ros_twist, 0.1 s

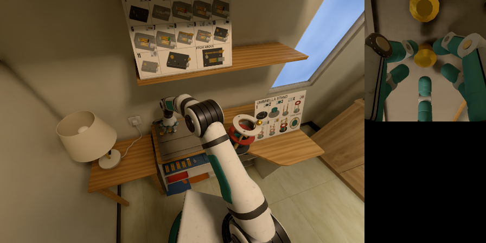R 583 413 49, 2 1 -100, 95 -30 2, 41, tips 0 -27 147, 27 -9 147, 17 23 147, -17 23 146, -28 -9 146. Camera 19 205 817, 64 13 -75, 20 -98 0

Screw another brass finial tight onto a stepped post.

twist: {linear: {x: 0.004, y: -0.002, z: -0.047}, angular: {x: -0.04, y: 0.02, z: 0.00}}
gripper: {position: 0.031}
thumb: {thumb_x: 0.000, thumb_y: 0.017, thumb_z: 0.000}
index: {index_x: -0.016, index_y: 0.006, index_z: 0.000}
middle: {middle_x: -0.009, middle_y: -0.013, middle_z: 0.000}
ring: {ring_x: 0.006, ring_y: -0.012, ring_z: -0.004}
little: {little_x: 0.017, little_y: 0.004, little_z: -0.003}
